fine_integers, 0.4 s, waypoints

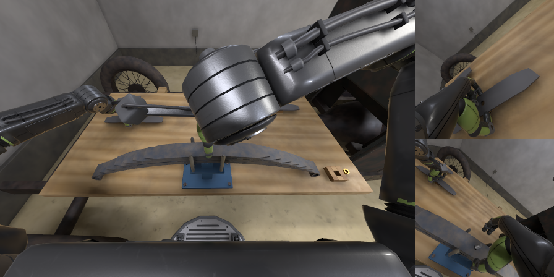R 303 -1 198, 1 0 -100, 100 1 1, 65, tips 15 7 124, 24 86 126, 6 87 125, -10 41 65, -22 39 59. L 558 341 11, 0 0 -100, -100 0 0, 23, tips 16 -21 106, 16 -74 107, 6 -44 67, -10 -40 60, -21 -39 55. Base. Head 0 52. Camera 97 2 467, 61 0 -79, 0 -100 0
30315,-55,19782,22075,22289,86,6460,1515,711,12409,2397,8649,12555,584,8693,12548,-993,4131,6470,-2151,3932,5899,55768,34085,1097,22253,-22168,12,2260,1607,-2134,10645,1641,-7412,10723,634,-4378,6736,-956,-3995,5989,-2067,-3935,5451,0,0,0,-36,9080

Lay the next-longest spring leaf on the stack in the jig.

35091,-6204,23225,22022,22422,-82,6434,1521,723,12408,2407,8659,12552,583,8761,12502,-996,4056,6526,-2134,3932,5903,55866,34015,2526,22256,-22183,10,762,1751,-3966,10036,1929,-5607,9942,634,-4380,6337,-960,-4100,5766,-2101,-4039,5188,1,-1,0,-40,9078
